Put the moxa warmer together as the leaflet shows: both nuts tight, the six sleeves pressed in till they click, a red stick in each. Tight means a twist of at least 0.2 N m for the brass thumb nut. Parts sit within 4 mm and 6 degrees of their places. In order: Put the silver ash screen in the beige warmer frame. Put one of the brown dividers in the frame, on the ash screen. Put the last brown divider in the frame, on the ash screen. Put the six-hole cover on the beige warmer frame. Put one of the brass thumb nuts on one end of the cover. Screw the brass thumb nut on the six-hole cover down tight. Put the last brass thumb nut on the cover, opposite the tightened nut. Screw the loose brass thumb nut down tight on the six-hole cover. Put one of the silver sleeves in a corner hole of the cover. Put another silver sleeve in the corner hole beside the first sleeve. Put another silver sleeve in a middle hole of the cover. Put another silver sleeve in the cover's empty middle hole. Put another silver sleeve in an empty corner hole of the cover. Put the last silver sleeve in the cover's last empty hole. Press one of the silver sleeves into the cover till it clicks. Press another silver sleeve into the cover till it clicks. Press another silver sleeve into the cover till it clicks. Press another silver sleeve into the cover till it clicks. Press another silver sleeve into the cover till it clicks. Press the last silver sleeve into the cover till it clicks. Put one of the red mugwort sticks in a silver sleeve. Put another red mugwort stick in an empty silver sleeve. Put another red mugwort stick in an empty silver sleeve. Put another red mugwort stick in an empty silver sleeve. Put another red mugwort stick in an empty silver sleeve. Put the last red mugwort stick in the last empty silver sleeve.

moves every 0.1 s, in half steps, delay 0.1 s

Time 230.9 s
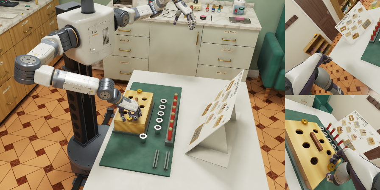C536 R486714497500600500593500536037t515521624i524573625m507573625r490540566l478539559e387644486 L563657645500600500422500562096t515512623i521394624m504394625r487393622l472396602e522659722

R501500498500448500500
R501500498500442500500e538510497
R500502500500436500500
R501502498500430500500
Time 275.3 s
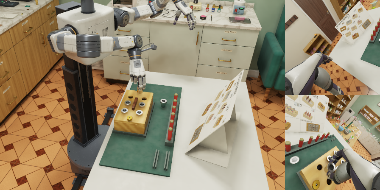C536 R494698543501600499515499401027t515526624i524568625m506569625r490542557l479541551e444623506 L563657645500600500422500563096t515512623i521394624m504394625r487393622l472396602e522659722

R442528511501514503500t502516496r500501499
R472530505502508501500r500502499
R492526502502504501500t502513497i499492498
R498518499t501510498i499493498m499496499
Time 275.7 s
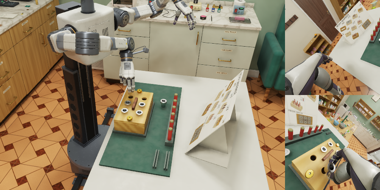C536 R486704544501600500508500400027t515526624i524568626m507569625r490543556l478541551e445624506 L563657645500600500422500562096t515512623i521394624m504394625r487393622l472396602e522659722

R499510502499502502500
R499504502i499494499
Rm500497499
hold
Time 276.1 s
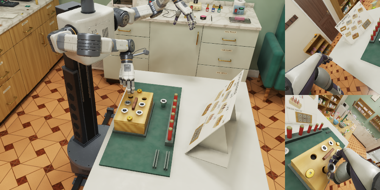C536 R486705545500600499507499400028t514526624i524568626m506569625r490543556l478541551e445625506 L563657646500600500422500562096t515512623i521394624m504394625r487393622l472396602e522659722

hold
R502502501501500498500t501510498i499494498
R502506504502500497500t501509498
R502520504
R502534501
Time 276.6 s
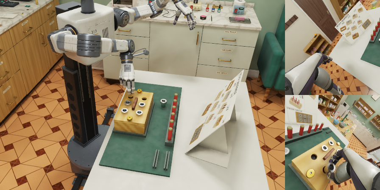C536 R486706545501600500507500400028t514526624i524568625m506569625r490543556l478541551e446626506 L563657645500600500422500562096t515512623i521394624m504394625r487393622l472396602e522659722

R501538498t502511497
R500532500i499493498
R500518500m500496499
hold
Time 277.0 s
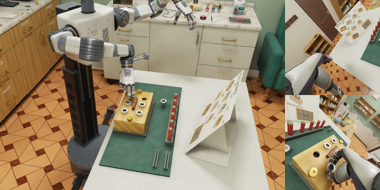C536 R487714545501600500507500400028t515526624i524568625m506569625r490543556l478541551e448631506 L563657645500600500422500562096t515512623i521394624m504394625r487393622l472396602e522659722

hold
hold
R500498500t501508498i499495499m500497499
Rt500503500i500498500m500499500
R502496501t500499500i500501500m500501500
